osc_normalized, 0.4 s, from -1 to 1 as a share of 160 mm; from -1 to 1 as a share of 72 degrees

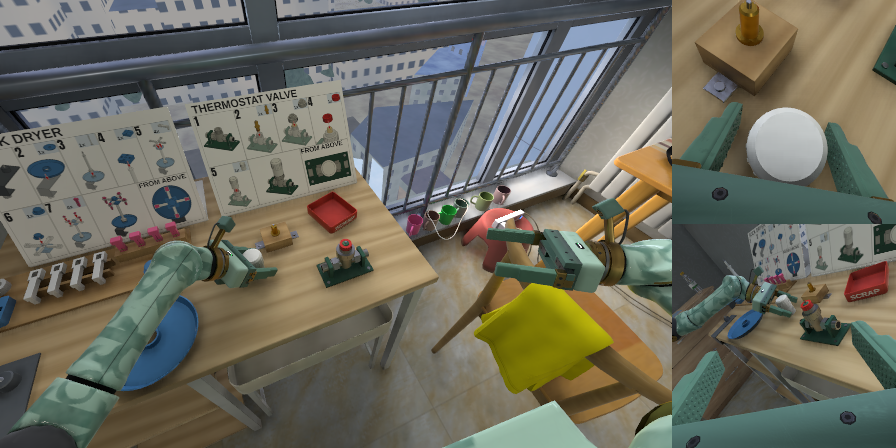R 350 -374 205, 56 81 -17, 74 -58 -34, 110. L 581 30 25, 35 -62 -70, -88 -48 -1, 70. Camera 149 -24 595, 64 -20 -74, -29 -96 0

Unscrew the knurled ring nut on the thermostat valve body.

[0.000, 0.000, 0.000, 0.000, 0.000, 0.000, -1.00, -0.005, -0.001, 0.102, 0.000, 0.000, 0.000, -0.26]
